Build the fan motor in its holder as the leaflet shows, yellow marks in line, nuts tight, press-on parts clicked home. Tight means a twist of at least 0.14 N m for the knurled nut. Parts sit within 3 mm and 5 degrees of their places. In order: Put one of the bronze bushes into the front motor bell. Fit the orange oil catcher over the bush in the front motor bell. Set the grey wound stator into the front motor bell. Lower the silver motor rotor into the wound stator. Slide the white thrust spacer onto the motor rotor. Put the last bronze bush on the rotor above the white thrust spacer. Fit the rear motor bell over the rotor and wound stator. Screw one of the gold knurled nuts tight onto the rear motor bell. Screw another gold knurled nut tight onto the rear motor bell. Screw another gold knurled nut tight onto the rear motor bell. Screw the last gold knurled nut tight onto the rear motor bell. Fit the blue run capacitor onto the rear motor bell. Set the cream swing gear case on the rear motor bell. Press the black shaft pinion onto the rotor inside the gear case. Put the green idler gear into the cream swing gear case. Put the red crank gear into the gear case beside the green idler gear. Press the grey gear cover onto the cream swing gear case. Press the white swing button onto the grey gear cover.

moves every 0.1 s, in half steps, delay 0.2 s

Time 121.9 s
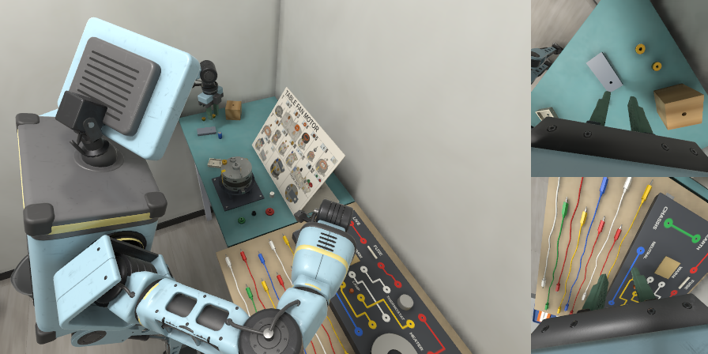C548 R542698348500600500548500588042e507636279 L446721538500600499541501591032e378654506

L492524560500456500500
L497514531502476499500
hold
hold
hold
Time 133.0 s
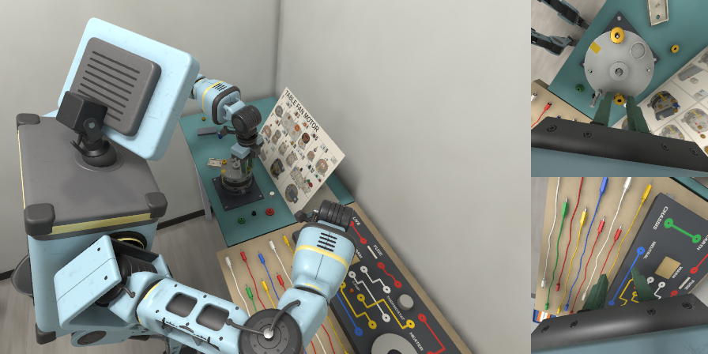C548 R542698348500600500548500588042e507636279 L490704439500600500540500592025e427641483

L500500500498384501500
L500500500498382501500e501484494
L500500500500382500500
L500500500500384500500
L500502500498384501500e501486494
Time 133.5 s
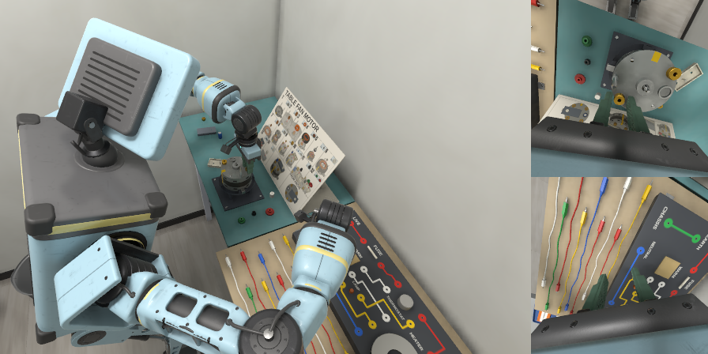C548 R542698348500600500548500588042e507636279 L490703439500600500435500576025e427638482

L500498500498384501500
L500498500498382501500
L500502500498382501475e503486493
L500500500501414502500
L500500500500462500500
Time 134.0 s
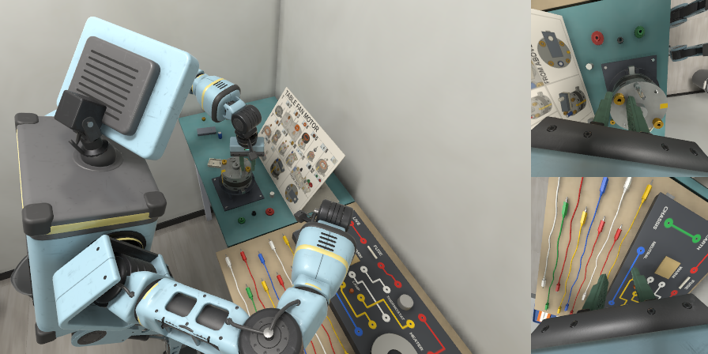C548 R542698348500600500548500588042e507636279 L490704439500600499403500476018e427634480

L500500500500492500500
hold
L500500500500532500500
L500500500500580500500
L500500500500608500500e501514504
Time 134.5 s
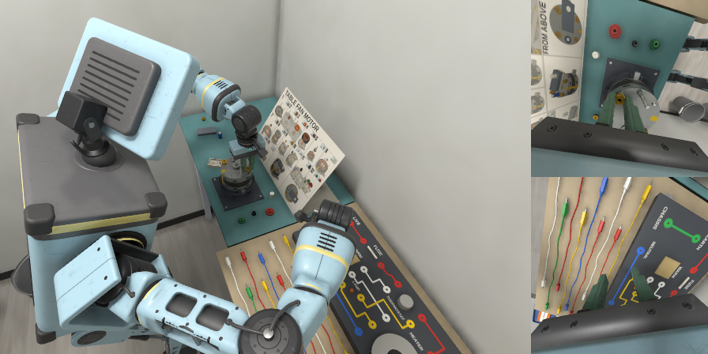C548 R542698348500600500548500588042e507636279 L490704439500600500405500469016e427634480

L500500500501616497500
L500500500501618497500e499514506
L500500500500618500500
L500500500500618500500e499508503
L500500500499618498500
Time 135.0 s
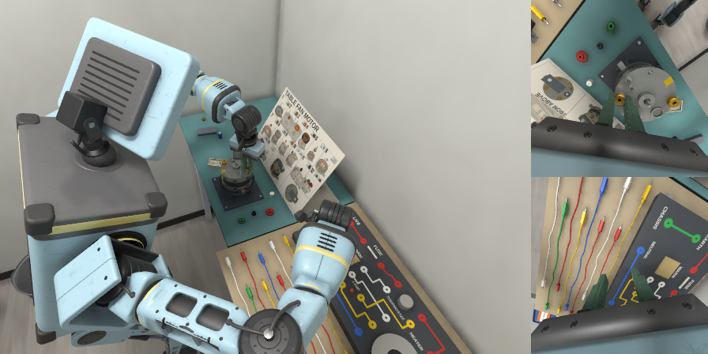C548 R542698348500600500548500588042e507636279 L490704439500600500428500569016e427638482

L500500500500618500500
L500500500502618499500e501512502
L500500500499618498500
L500500500499618498500e499508503
L498500501502618499500
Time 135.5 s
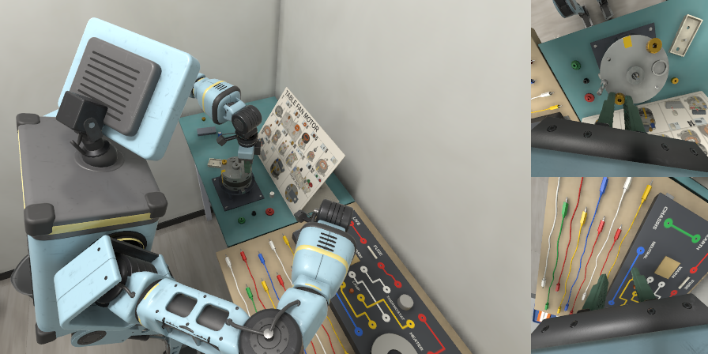C548 R542698348500600500548500588042e507636279 L490704439500600500531501595016e427642482

L498500501502616499500
L500500500502616499500e498510504
L500500500501614497500
L500500500499612498500e498502501
L500500500502614499500
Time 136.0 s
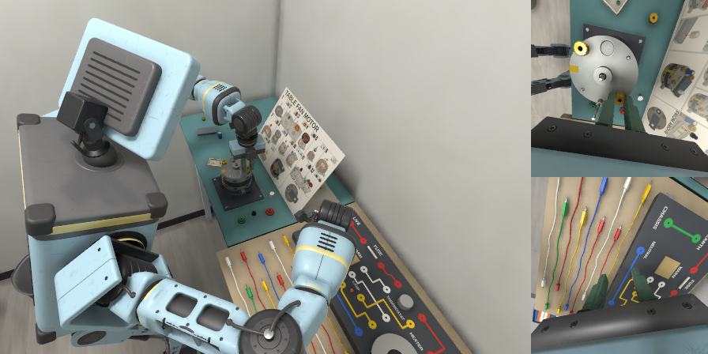C548 R542698348500600500548500588042e507637279 L490704439500600500599500516016e427645483

L500500500502612499500
L500500500500612500500e498510504
L500500500499612498500
L501500502499612498500e500502500
L501500502499612498500
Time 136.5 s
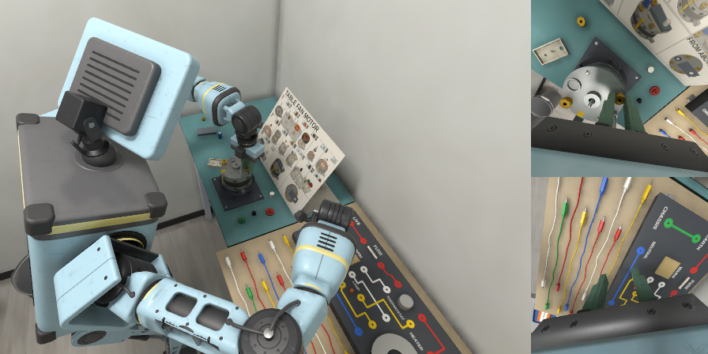C548 R542698348500600500548500588042e507637279 L490704439500600500561500421016e427647483

L500500500499612498500
L500500500499602498500
L500500500499562498500
hold
hold
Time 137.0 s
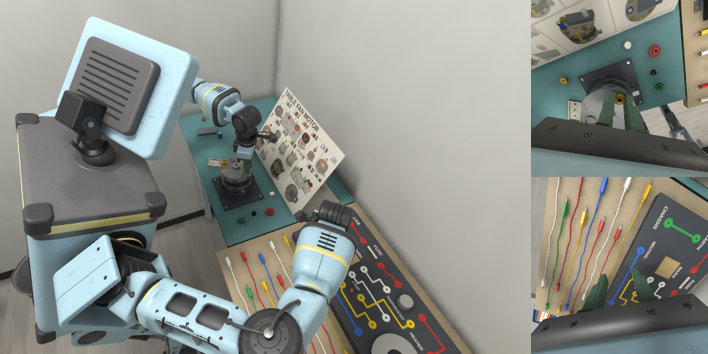C548 R542698348500600500548500588042e507636279 L490704439500600500476500403016e427648483

L500500500500500500510
hold
hold
L500500500500470500500e500490500
L500500500500424500500
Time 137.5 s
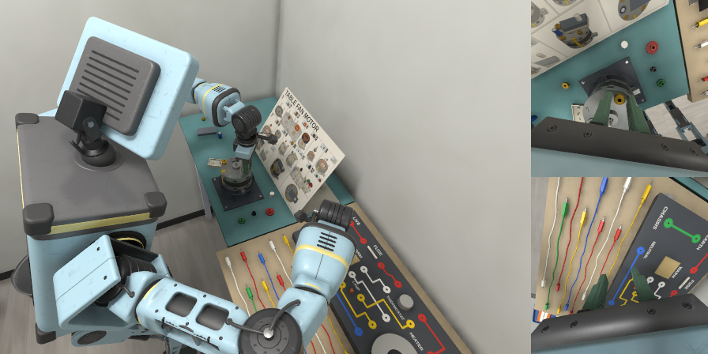C548 R542698348500600500548500588042e507636279 L490704439500600500475500403026e427648483

L500500500500396500500
L500500500500386500500e501490497
L500500500498382501500
L500498500498382501500
L500502500499382503500e500494500
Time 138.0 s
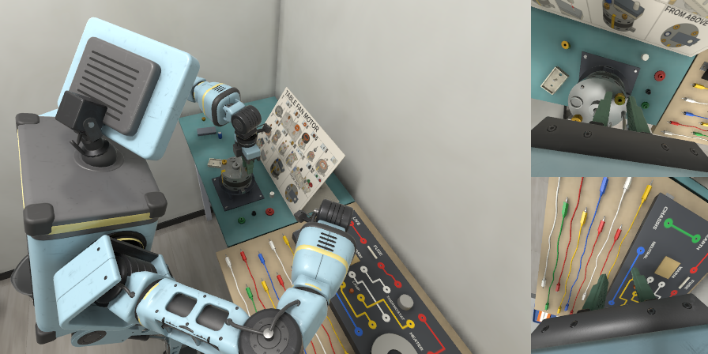C548 R542698348500600500548500588042e507636279 L490704439500600500563500422026e427646483

L500500500501384502500
L500498500500382500500e501486497
L500498500500384500500
L500500500500382500500
L500502500498382501500e502490496
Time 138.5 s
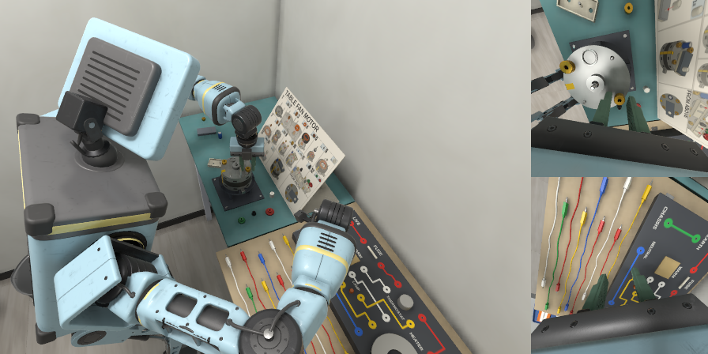C548 R542698348500600500548500588042e507636279 L490704439500600500598500522026e427644483

L500500500498382501500
L500500500500382500500
L499502498499382503500e501490497
L500500500498382501500
L500500500500384500500
